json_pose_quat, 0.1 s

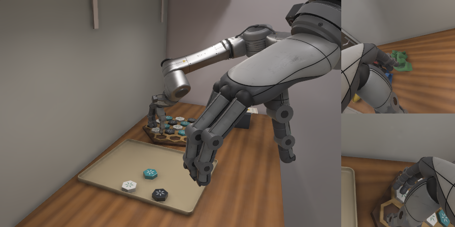R 502 -731 59, 1 -1 -100, 20 -98 1, 48, tips 13 19 134, 26 83 136, 7 83 135, -10 44 71. L 613 5 351, 0 0 -100, -100 0 0, 104, tips 9 10 133, 25 -112 135, 6 -113 135, -11 -113 131. Base. Camera 793 254 514, -31 -88 -36, -95 32 4
{"right": {"position": [0.502, -0.731, 0.059], "rotation": [0.005, 0.995, 0.099, 0.006], "gripper": 0.048, "thumb": [0.013, 0.019, 0.134], "index": [0.026, 0.083, 0.136], "middle": [0.007, 0.083, 0.135], "ring": [-0.010, 0.044, 0.071]}, "left": {"position": [0.613, 0.005, 0.351], "rotation": [0.000, 0.707, -0.707, -0.002], "gripper": 0.104, "thumb": [0.009, 0.010, 0.133], "index": [0.025, -0.112, 0.135], "middle": [0.006, -0.113, 0.135], "ring": [-0.011, -0.113, 0.131]}, "base": [0.000, 0.000, 0.000]}

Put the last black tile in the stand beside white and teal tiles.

{"right": {"position": [0.515, -0.680, 0.060], "rotation": [0.002, 0.990, 0.142, 0.005], "thumb": [0.014, 0.019, 0.134], "index": [0.026, 0.082, 0.136]}}
